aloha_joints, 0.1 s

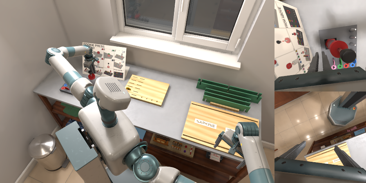R joints 106 71 -93 122 -79 98 -129, 470 -392 333, 0 0 -100, 0 100 0, 128. L joints 52 101 -83 82 -78 60 -80, 304 808 109, 0 1 -100, -85 -52 -1, 14. Torso joints 722. Base. Camera -101 -451 1330, 36 53 -77, 80 -60 -4
[0.905, 1.754, -1.454, 1.428, -1.366, 1.052, -1.392, 0.11, 1.843, 1.237, -1.615, 2.125, -1.382, 1.705, -2.243, 1.00, 0.722, 0.000, 0.000, 0.000]

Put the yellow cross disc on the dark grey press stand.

[0.906, 1.700, -1.372, 1.522, -1.467, 1.106, -1.214, 0.11, 1.843, 1.238, -1.614, 2.126, -1.381, 1.704, -2.243, 1.00, 0.722, 0.000, 0.000, 0.000]
